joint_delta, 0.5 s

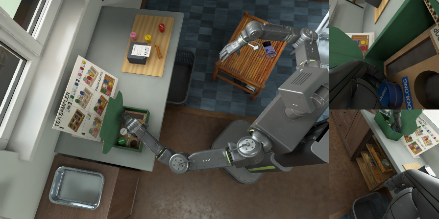R joints 44 60 -38 118 87 -73 -17, 453 -196 945, 0 0 -100, 45 89 0, 81, tips 13 -10 103, 18 89 104, 3 90 105, -11 90 102, -24 88 86. L joints 61 54 -59 58 68 -43 -31, 661 486 864, 18 38 -91, -91 42 0, 35, tips 12 -15 104, 20 -64 105, 5 -63 105, -9 -36 47, -18 -35 42. Torso joints 680. Base. Camera 192 469 2095, 27 -15 -95, -72 -68 -10

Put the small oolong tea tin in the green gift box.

Rt500500500i500500500m500500500r500500500l500500500 L500500500500500500500508t500505500i500495500m500495500r500501500l500500500
